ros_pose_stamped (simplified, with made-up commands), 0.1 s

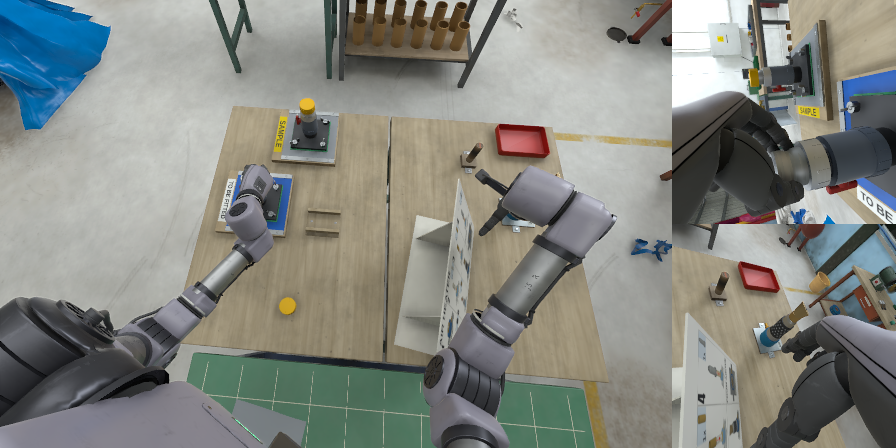R 621 -128 317, -13 -4 -99, 94 -33 -11, 96, tips 15 -12 123, 26 105 124, 5 106 125, -16 106 122, -40 102 103. L 418 482 167, 8 79 -61, -100 9 -2, 32, tips 14 -22 124, 22 -69 125, 5 -69 125, -12 -43 56, -28 -40 51. Base. Camera 206 32 924, 30 21 -93, 57 -82 0
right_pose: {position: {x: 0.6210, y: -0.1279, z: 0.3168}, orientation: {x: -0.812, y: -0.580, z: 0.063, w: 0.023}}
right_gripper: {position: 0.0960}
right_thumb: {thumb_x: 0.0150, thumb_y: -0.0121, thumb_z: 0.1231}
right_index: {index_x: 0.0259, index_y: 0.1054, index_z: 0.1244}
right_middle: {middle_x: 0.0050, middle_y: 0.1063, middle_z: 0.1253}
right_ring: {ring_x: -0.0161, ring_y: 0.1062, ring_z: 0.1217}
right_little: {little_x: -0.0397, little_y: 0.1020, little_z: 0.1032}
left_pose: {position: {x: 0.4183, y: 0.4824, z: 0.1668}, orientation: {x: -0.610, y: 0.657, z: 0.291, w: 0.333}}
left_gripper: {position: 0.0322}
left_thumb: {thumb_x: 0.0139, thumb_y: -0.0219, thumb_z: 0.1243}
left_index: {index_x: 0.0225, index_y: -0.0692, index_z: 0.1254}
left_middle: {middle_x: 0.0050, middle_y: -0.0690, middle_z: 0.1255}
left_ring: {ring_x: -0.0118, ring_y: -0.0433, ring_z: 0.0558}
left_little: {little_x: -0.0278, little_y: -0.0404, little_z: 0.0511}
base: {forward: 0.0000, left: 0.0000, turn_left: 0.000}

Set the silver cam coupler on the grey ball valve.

right_pose: {position: {x: 0.6210, y: -0.1281, z: 0.3170}, orientation: {x: -0.812, y: -0.580, z: 0.062, w: 0.022}}
right_thumb: {thumb_x: 0.0150, thumb_y: -0.0120, thumb_z: 0.1231}
right_ring: {ring_x: -0.0161, ring_y: 0.1062, ring_z: 0.1218}
left_pose: {position: {x: 0.4177, y: 0.4821, z: 0.1697}, orientation: {x: -0.579, y: 0.687, z: 0.275, w: 0.342}}
left_gripper: {position: 0.0174}
left_thumb: {thumb_x: 0.0211, thumb_y: -0.0667, thumb_z: 0.1045}
left_index: {index_x: 0.0205, index_y: -0.0453, index_z: 0.1174}
left_middle: {middle_x: 0.0050, middle_y: -0.0461, middle_z: 0.1150}
left_ring: {ring_x: -0.0117, ring_y: -0.0429, ring_z: 0.0558}
left_little: {little_x: -0.0276, little_y: -0.0405, little_z: 0.0511}
